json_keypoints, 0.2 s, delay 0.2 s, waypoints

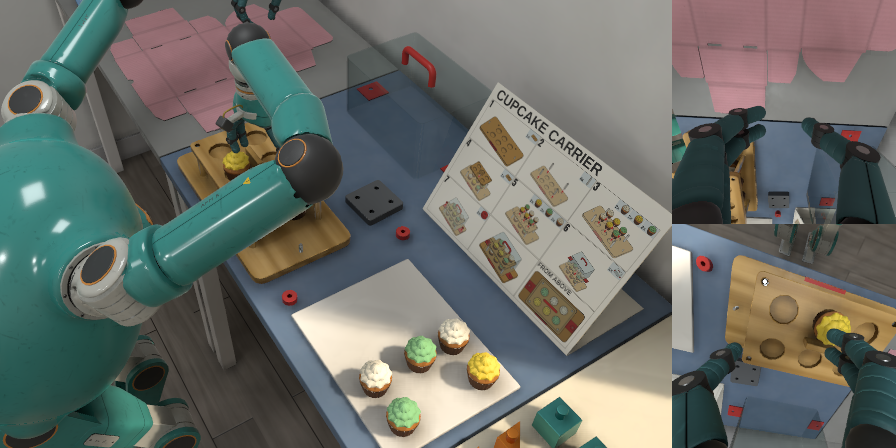R 409 -25 193, 0 1 -100, -33 94 1, 93, tips 0 -56 145, 12 55 147, -12 54 147. L 624 399 202, -1 0 -100, 100 0 -1, 39, tips 0 28 145, 12 -28 147, -12 -28 147. Base. Camera 27 -941 1044, 35 59 -73, 86 -52 -1
{"right": {"points": [409.0, -26.4, 312.6, 427.7, -78.6, 192.1, 390.1, 28.3, 193.2], "thumb": [0.0, -56.0, 145.4], "index": [11.5, 54.5, 146.8], "middle": [-11.5, 54.4, 146.7]}, "left": {"points": [625.1, 399.3, 321.7, 654.2, 399.1, 201.6, 594.7, 399.2, 201.9], "thumb": [0.0, 28.5, 145.1], "index": [11.5, -28.0, 146.6], "middle": [-11.5, -28.1, 146.6]}, "base": [0.0, 0.0, 0.000]}

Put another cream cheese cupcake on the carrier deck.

{"right": {"points": [440.6, -121.8, 295.1, 448.4, -177.8, 174.8, 433.5, -64.7, 175.3], "thumb": [0.0, -57.3, 145.1], "index": [11.5, 54.5, 146.7], "middle": [-11.5, 54.8, 146.6]}, "left": {"points": [625.0, 399.5, 322.4, 654.1, 399.3, 202.3, 594.6, 399.4, 202.6], "thumb": [0.0, 28.6, 145.0], "index": [11.5, -28.1, 146.6], "middle": [-11.5, -28.3, 146.6]}, "base": [-0.4, 0.2, 0.000]}
